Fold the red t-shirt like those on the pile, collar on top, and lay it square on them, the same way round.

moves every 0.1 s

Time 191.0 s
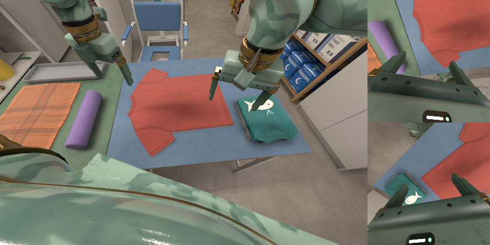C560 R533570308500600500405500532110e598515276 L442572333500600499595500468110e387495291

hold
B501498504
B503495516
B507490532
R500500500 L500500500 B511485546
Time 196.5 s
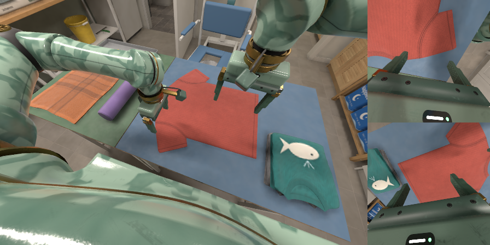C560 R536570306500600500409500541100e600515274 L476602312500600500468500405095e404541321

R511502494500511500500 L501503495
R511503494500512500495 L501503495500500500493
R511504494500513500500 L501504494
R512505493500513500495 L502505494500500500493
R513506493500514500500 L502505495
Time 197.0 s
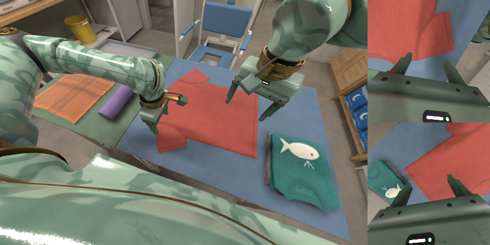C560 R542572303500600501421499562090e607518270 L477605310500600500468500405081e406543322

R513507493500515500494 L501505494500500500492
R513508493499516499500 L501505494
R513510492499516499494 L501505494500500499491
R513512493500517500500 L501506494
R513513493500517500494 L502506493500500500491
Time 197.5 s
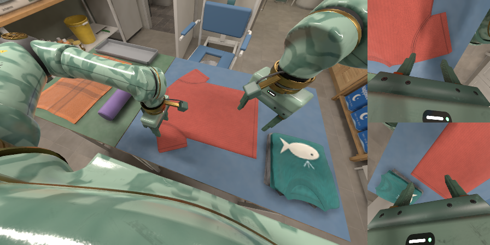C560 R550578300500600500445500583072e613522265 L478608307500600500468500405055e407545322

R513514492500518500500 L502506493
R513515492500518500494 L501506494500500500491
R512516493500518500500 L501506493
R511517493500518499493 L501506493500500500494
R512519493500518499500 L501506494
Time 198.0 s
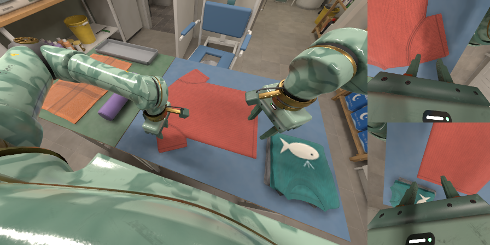C560 R556586297500600500473500596059e618529260 L478611303500600500468500405040e409548323

R511519493500518500495 L500506494
R511519494500517500500 L500507493
R510519494500517500494 L500507493
R509519494500517500500 L500506494
R509519494500516500495 L501506495
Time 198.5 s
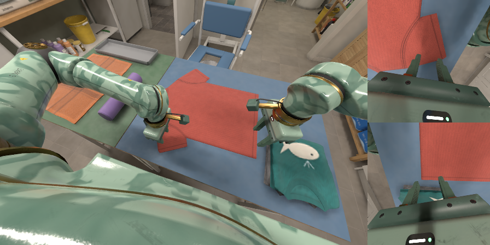C560 R562597293500600500506500600048e623537254 L478615300500600500468500405040e410550323

R508519495500516500500 L501506495
R508519495500515499497 L500506495
R507518495500512499500 L499506495
R506518496501509500500 L499505495
R506519497 L500505495
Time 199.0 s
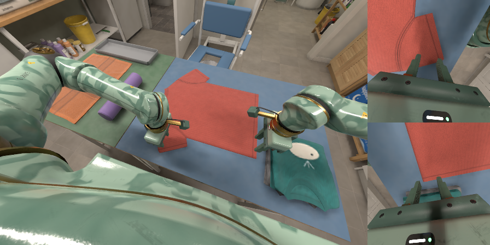C560 R566609291500600500531500595040e625543249 L479619297500600500468500405040e411553322

R505520496500501500500 L500505496
R504521497 L500504497
R504520497 L500503497
R503518497 L500503496
R503516497 L500503497
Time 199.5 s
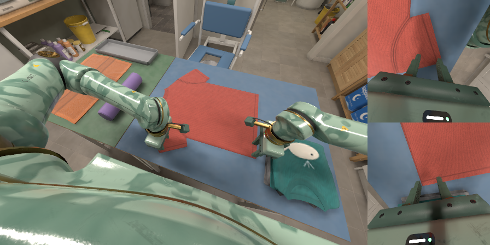C560 R568620290500600500532500595040e625549247 L479621296500600500468500405040e412555322

R502509499
hold
L499500499
hold
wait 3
R499499500
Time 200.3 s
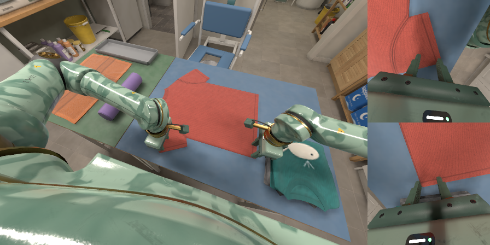C560 R569621289500600500532500595040e625550246 L478621295500600500468500405040e412556322

hold
hold
hold
R500502499 L501501500
R501504499 L501503499501500500500
R501505500 L501505499
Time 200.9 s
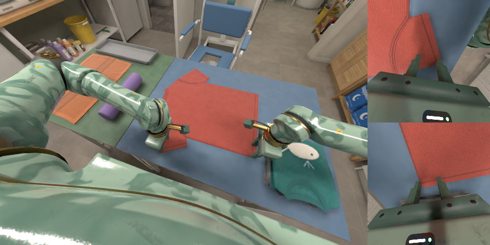C560 R569622289500600500532500595040e625550246 L479622295500600500468500405040e412556322

R501505500 L500505499
R501505500 L500505499
R501505500 L500504500
hold
hold
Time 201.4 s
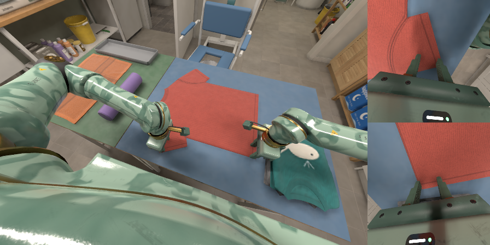C560 R569625290500600500532500595040e625552246 L479625295500600500468500405040e413558322

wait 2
R500500499 L500500499
R500501499 L500501499
L500502499
R500501500 L500502500
R500502500 L500502500
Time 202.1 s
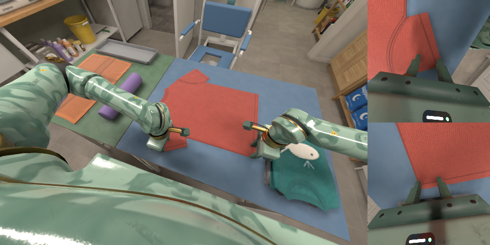C560 R569625290500600500532500595040e625552246 L479625295500600500468500405040e413558322

L500502500
R500502499 L500502500
L500502500
L500502500
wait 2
L500502500
R500502500499500500496 L500502500500500500496
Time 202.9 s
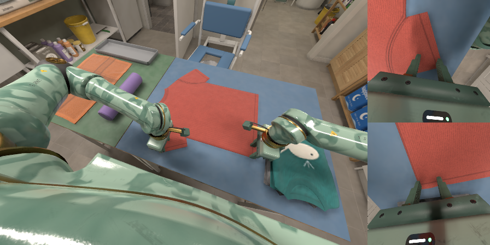C560 R569625290500600501532499595040e625552246 L479626295500600500468500405040e413559322

L500502501
R501502501499500500496 L501502502501500500495
L501502503
R501502502500500500496 L501502503501500500496
L501502504
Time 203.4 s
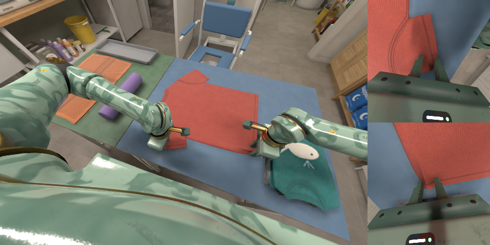C560 R570625291501600500531500595028e625552247 L479626296500600500468500405029e413559322

R501502502500500500496 L501502504500499500495
R501502503
R501502503499500501497 L500502503501500500496
R501502503 L501502504
R501502502500500500496 L501502504501500500496
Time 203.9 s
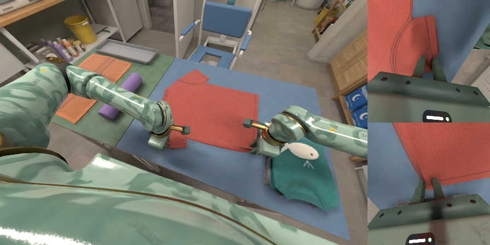C560 R570625292500600500531500595020e624552248 L480626297500600500468500405021e413559322

R501503502
R501502502500500500496 L500502503500500500495
R502502503 L500502504
R501502503500500500494 L501502504501500500494
R501502504500500500494 L501502504501500500494
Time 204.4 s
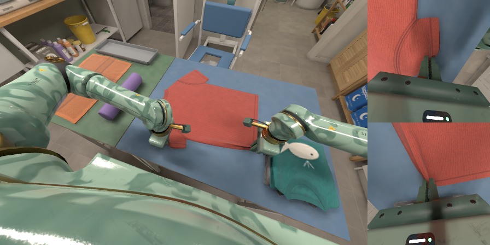C560 R570625293500600500531500595005e624552248 L480626298500600500468500405005e413558322

R502502504 L501502504
L501502504
hold
hold
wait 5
L500499502
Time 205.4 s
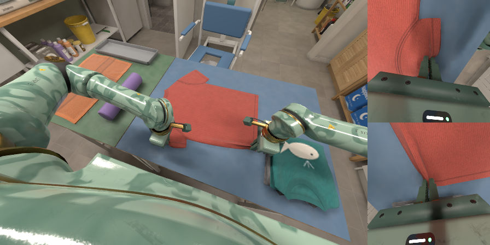C560 R571625294500600500531500595005e624552248 L480626299500600500468500405005e413558322

R500501501 L500497503500500501500
R501499501499500500500 L501494504
R501498501 L501492504
R500498500 L501491504499500500500
R500497500 L501490504
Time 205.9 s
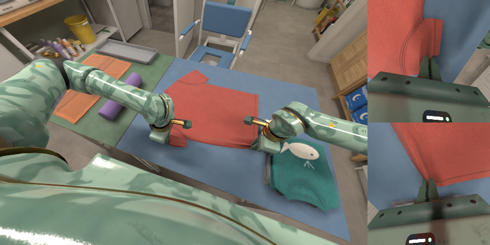C560 R571624294500600499531501595004e624551248 L481623301500600499468499405005e413556323

R501496501499501500500 L501490506
R501495502 L501489507
R500495502499500500500 L502488507499500501500
R500495502498500501500 L503487508498500501500
R501495502498500501500 L504486510498500501500
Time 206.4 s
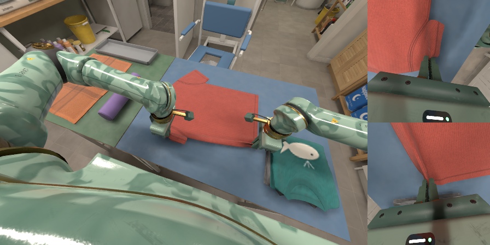C560 R571622295499600497532503595004e624550249 L482617305499600498468497405005e413551324

R501495502498500501500 L504485513498500501500
R501495503498500501500 L505484514497500501500
R501494504497500501500 L505483515497500501500
R502493504497500500500 L505483516498500501500
R502493504497500501500 L506482517498500501500
